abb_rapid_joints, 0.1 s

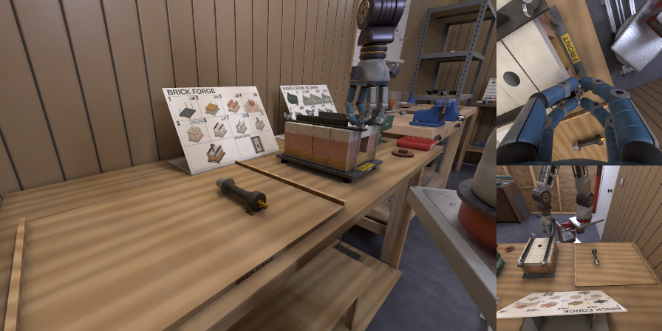R joints 70 18 124 0 37 164, 406 -406 1000, 0 0 -100, -59 81 0, 2, tips 19 -8 147, 18 10 147, -18 8 147, -18 -10 146. Torso joints 457. Base. Camera 501 288 1096, 30 -89 -34, -95 -32 -1
MoveAbsJ [70.2,18.4,124.3,0.2,37.2,163.8], vmax, fine, tool0;
g_MoveTo 1.5;
Set_thumb [18.6,-7.8,146.7];
Set_index [18.4,9.7,147.5];
Set_middle [-18.4,7.9,146.8];
Set_ring [-18.4,-9.6,146.4];
Set_torso [457.0];
Set_base [0.0,0.0,0.0];

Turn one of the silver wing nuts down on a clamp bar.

MoveAbsJ [70.3,17.7,124.0,0.3,38.3,163.7], vmax, fine, tool0;
g_MoveTo 0.8;
Set_thumb [18.6,-7.8,145.7];
Set_index [18.4,8.8,146.6];
Set_middle [-18.4,7.1,145.8];
Set_ring [-18.4,-8.8,145.5];
